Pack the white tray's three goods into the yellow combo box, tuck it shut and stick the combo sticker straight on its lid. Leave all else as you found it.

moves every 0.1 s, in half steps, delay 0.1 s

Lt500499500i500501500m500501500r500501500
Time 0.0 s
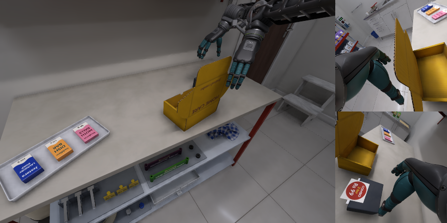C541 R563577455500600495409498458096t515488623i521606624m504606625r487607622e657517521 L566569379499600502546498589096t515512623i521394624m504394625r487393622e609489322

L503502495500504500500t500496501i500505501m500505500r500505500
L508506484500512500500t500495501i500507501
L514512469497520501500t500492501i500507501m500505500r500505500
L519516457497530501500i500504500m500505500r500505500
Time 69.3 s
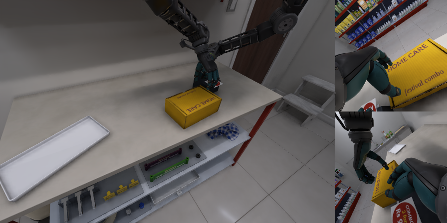C541 R560594431524534409403505476016t515531624i521563625m504562625r488563621e646532466 L545591407500600502441498580067t515494624i521411626m504413625r488411622e484495373

R503484514506504501500 L471466510497472482500i500504500
R501484514506504501500 L468464511499468478500i500499500
R500484516504504500500 L472466509501466479500t500494500i500501500m500502500
R500484516503504502500 L477470503501464479500t500499500i500502500m500501500
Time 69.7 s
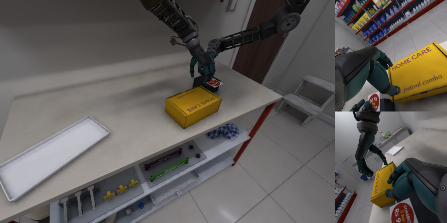C541 R561591434521538410402504479016t515531624i521563625m504562625r488563621e650531467 L540585409511599502427507568061t515491624i521414626m504415625r488415622e480492364

R499484518503504502500 L482472503501464479500t500501500
R498484515503504502500 L485474498503464479500m500499500
R497484517504504500500 L489478496504464481500
R498486515504504500500 L492482493504464481500
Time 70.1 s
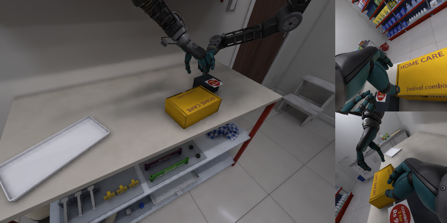C541 R560587438518541411402503482016t515531624i521563625m504562625r488563621e653530469 L536578409524597508414518548059t515490624i521416626m504416625r488415622e479489351

R497486517503504502500 L496484495506464483500
R497486517502506501500 L500484493506464483500
R499486518502506501500 L503486490506464483500
R500488516503504499500 L506490490507464485500
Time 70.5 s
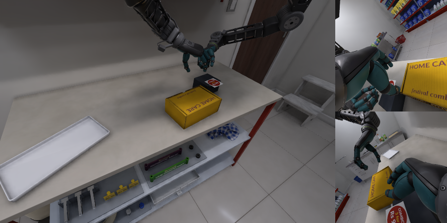C541 R559584441515544411401503485016t515531624i521563625m504562625r488563621e655529470 L536575408533593518407528526060t515490624i521416626m504416625r488415622e480486339

R499486518503504502500 L507492488507464485500
R499486518503506502500 L510492487507462485500
R499486518502506501500 L512492488507462485500
R500486516502506501500 L517494487507462485500
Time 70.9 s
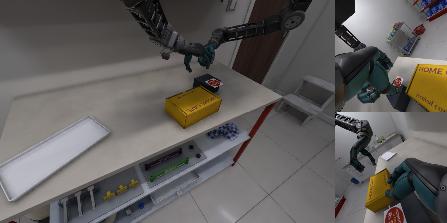C541 R559582444512545412401503488016t515531624i521563625m504562625r488563621e658529471 L537573407536588530407536506060t515490624i521416626m504416625r488415622e483484327

R499486518502506501500 L519496488505462487500
R501486517502506501500 L522496487505462487500
R501488517502506501500 L522496490505462487500
R503488518503506502500 L523496488505462487500
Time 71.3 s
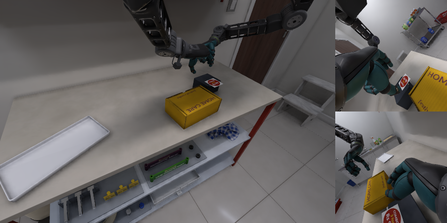C541 R559579449507547412400502493016t515531624i521563625m504562625r488563621e660528472 L541571405534583544414546480060t515490624i521416626m504416625r488415622e487482317

R503486518504506500500 L525498489505462487500
R504486516504506500500 L528498491507460488500
R504486516503506502500 L530500492504460489500
R507488516502506501500 L532500493504462489500
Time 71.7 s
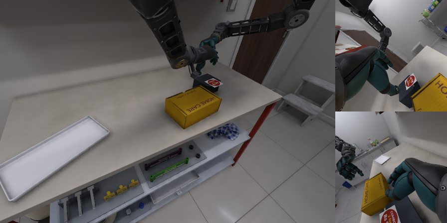C541 R559576452503549413400502497016t515531624i521563625m504562625r488563621e663526473 L546570403527578556427555460060t515490624i521416626m504416625r488415622e492482310

R507488516502506501500 L533498496504462489500
R509490517503508502500 L533498496503460490500
R510490515503508502500 L534498497502460489500
R509490512503506502500 L537498501502460489500e546526474
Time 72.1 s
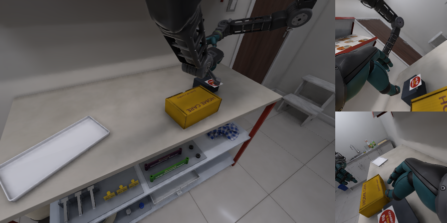C541 R560574456498551414400500502016t515531624i521563625m504562625r488563621e667525473 L552570402517575564445561443060t515490624i521416626m504416625r488415622e499485304

R505490510502504501500 L539496505502460489500
L540496508502460489500
R503500502 L540496510502460489500
L541494517499462490500
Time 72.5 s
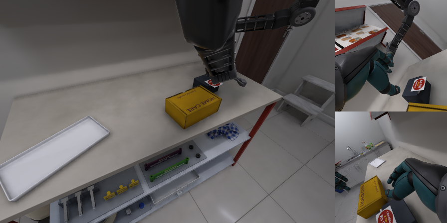C541 R561572458495552415400500506016t515531624i521563625m504562625r488563621e670524474 L559569403505573568468565431060t515490624i521416626m504416625r488415622e510491298

L543490521497462489500
L545486529498462487500
L546484537498462487500
L546480548498462487500
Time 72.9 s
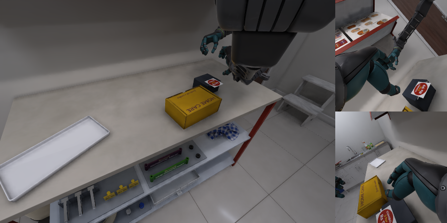C541 R562572458495552415400500505016t515531624i521563625m504562625r488563621e670524474 L568567407492574567494567426060t515490624i521416626m504416625r488415622e528499293

L544478555498466487500
L536480549497474489500
L524484538497482493500
L511490521
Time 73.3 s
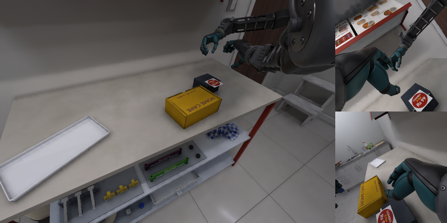C541 R562572458495552415400500505016t515531624i521563625m504562625r488563621e670524474 L576564418484576563517565426060t515490624i521416626m504416625r488415622e552506294

hold
hold
L500500500501500498500
hold
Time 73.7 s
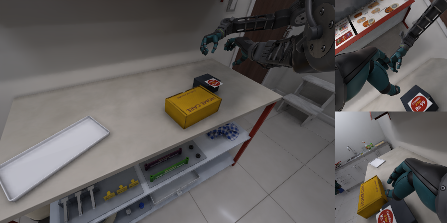C541 R562572458495552415400500505016t515531624i521563625m504562625r488563621e670524474 L577562420482577561521564426060t515490624i521416626m504416625r488415622e557506295

hold
hold
R500508500e503508507 L500510500e493512500
R500524500e503524507 L500526500e493528500
R500542500e502540501 L500542500e496542500
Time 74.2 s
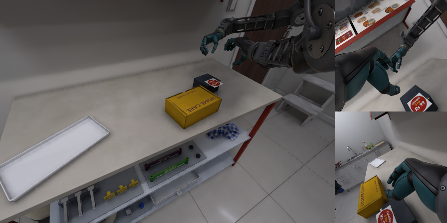C541 R562573458495552415400500506016t515531624i521563625m504562625r488563621e670524474 L577563420483577562521564426060t515490624i521416626m504416625r488415622e557507295

R498552499e498546496 L501552498e499546502
R500554500e498546496 L501552498e498546503
R500548500e500544500 L500546500e499544502
R500544500e502544501 L500544500e500544500
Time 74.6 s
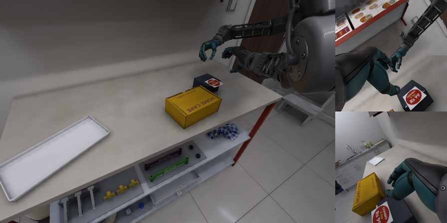C541 R561583458495552415400500505016t515531624i521563625m504562625r488563621e669533474 L577573420482577562521564426060t515490624i521416626m504416625r488415622e556516296

R500540500e502544501 L500542500e501544498
R499530502e505542503 L500532500e502540497
R500516500 L500516500
R500504500
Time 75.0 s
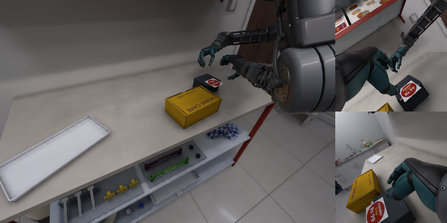C541 R561590458495552415400500505016t515531624i521563625m504562625r488563621e670542474 L577581420483577562521564426060t515490624i521416626m504416625r488415622e556525296

hold
hold
hold
L500514500505496503500t500495500i500504500m500505500r500505500
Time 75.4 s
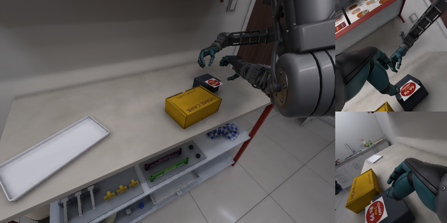C541 R561591458495552415400500505016t515531624i521563625m504562625r488563621e670543474 L577582420483577562521564426060t515490624i521416626m504416625r488415622e556526295

L499530497513492505500
L500552496521488508500t500495500i500504500m500505500r500505500
L501566494526484511500t500496500i500505500m500505500r500505500
L502576497530482513500t500496500i500505500m500505500r500505500
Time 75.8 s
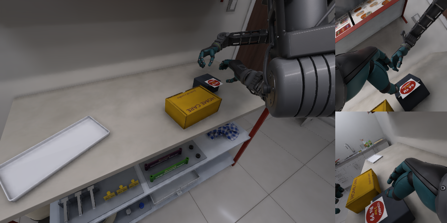C541 R561592458495552415400500505016t515531624i521563625m504562625r488563621e670543474 L577587420477571567523571433051t515486624i521420626m504420625r488420622e555530299

L503576499531484511500t500496500i500506500m500505500r500505500
L497572505527488509500t500496500i500506500m500505500r500505500
L490564513521494508500t500496500i500506500m500505500r500506500
L482546522512498507500t500496500i500507500m500505500r500506500
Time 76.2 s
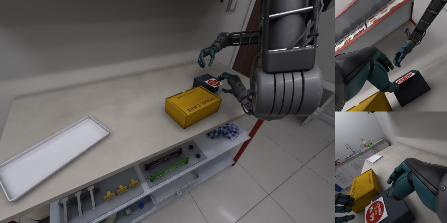C541 R561592458495552415400500505016t515531624i521563625m504562625r488563621e670543474 L577600420465555576523584450041t515482624i521426626m504426625r488426622e559541313

L477526531507498504500t500496500i500507500m500505500r500506500
L476510532t500496500i500507500m500505500r500506500
L481504528t500496500i500507500m500505500r500506500
L488500516t500496500i500507500m500505500r500506500
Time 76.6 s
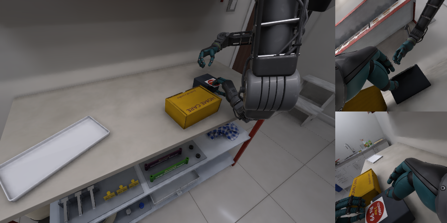C541 R561592458495552415400500505016t515531624i521563625m504562625r488563621e670543474 L572608426461546580520589459027t515476624i521436626m504433625r488434622e560546322

Lt500495500i500507500m500505500r500506500
Lt500495500i500507499m500505500r500506500
Lt500495500i500507499m500505500r500506500
Lt500495500i500505500m500506500r500506500
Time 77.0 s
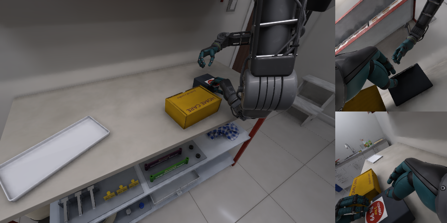C541 R561592458495552415400500505016t515531624i521563625m504562625r488563621e670543474 L571608428461546579521589458014t515471624i521444626m504440626r488442622e559546323

Lt500495500i500503500m500506500r500505499
Lt500495500m500506500
Lt500494500
Lt500494500
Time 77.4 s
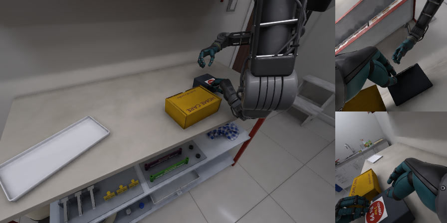C541 R561592458495552415400500505016t515531624i521563625m504562625r488563621e670543474 L571608427461547579521589458004t515466625i521448626m504446626r488448622e559546323

Lt500497499i500502499m500502499r500504500e490502501
L498492508t500493497i499506498m500504498
L500484512t501488495i499509496m500505497r500504500
L501478514t502485495i499509496m500505497
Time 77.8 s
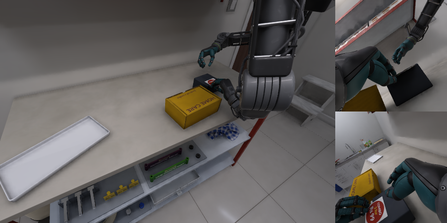C541 R561592458495552415400500505016t515531624i521563625m504562625r488563621e670543474 L571607428461547579520588458000t515464624i521449625m504448626r488451621e558547322

L501476517t502487496
L504476516
L504474516t503488496
L504470516
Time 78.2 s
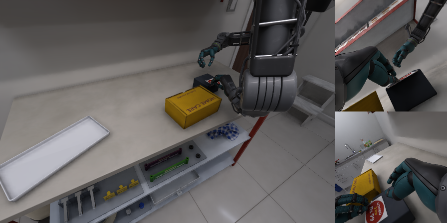C541 R561592458495552415400500505016t515531624i521563625m504562625r488563621e670543474 L571603430461547579520588458000t514462624i521450625m503450625r488453621e558546321

L503466518t504484494i500506498m501503499
L502466520
L502460520t502489496i499508497
L502442513
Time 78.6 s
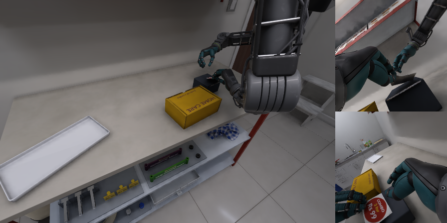C541 R561592458495552415400500505016t515531624i521563625m504562625r488563621e670543474 L572596434461547579520588458000t516460623i521450625m504449625r488453621e559545320

L502430508
L500436504
L501452503
L499474502
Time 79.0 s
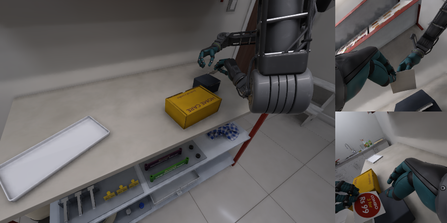C541 R561592458495552415400500505016t515531624i521563625m504562625r488563621e670543474 L572584436461547579521588458000t515461623i520450625m504449625r488453621e560542315

hold
L500500500
hold
R502500501502500501500 L499498497500502500500
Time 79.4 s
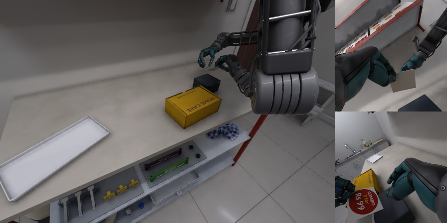C541 R561592458495552415400500505016t515531624i521563625m504562625r488563621e670543474 L572580436461547579520588458000t515461623i520450625m504449625r488453621e560542314

R501496505503502502500 L495496485497508501500
R501492510504502500500 L489492468495516501500e450480467
R500488512504502500500 L482486445495524501500e419462449
R501488514504502500500 L477480430493532500500
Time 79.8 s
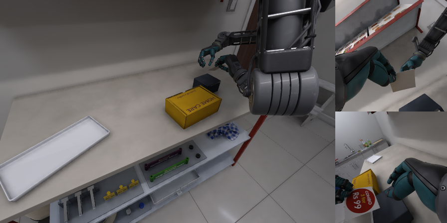C541 R562591459494554416400499506016t515531624i521563625m504562625r488563621e671542475 L572580433465548580518588455000t515461623i520450625m504449625r488453621e555540310

R503490514504502500500 L479478422493538500500
R503490514504502500500 L485478421493540500500m500504498
R502490515504502500500 L490478424493540500500
R502490515 L494478429494540499500
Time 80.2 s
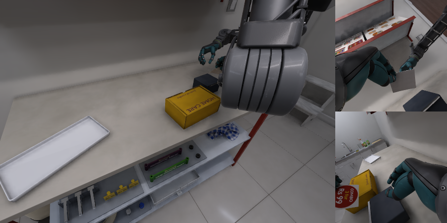C541 R562589462493557418400498508016t515531624i521563625m504562625r488563621e672541476 L568575418486552584505585448000t515461623i520450625m504449625r488453621e533527299

R502490515501500498500 L499478432495540497500
R502490515501500498500 L501478436495540497500
R502490515 L505480440494540494500
R502490515 L511480443494540494500
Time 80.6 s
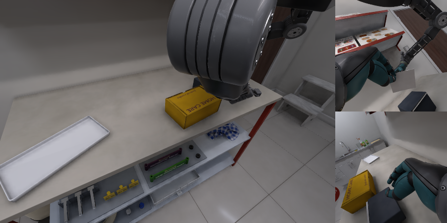C541 R562587465493558419400499508016t515531624i521563625m504562625r488563621e673540478 L569571404510556582491583444000t515461623i520450625m504450625r488453621e514511296

R501490517499500497500 L515480448494540494500
R503490518 L514482453494540494500
R503492518499500497500 L516484458495540492500
R504492516497500498500 L516484461493540491500
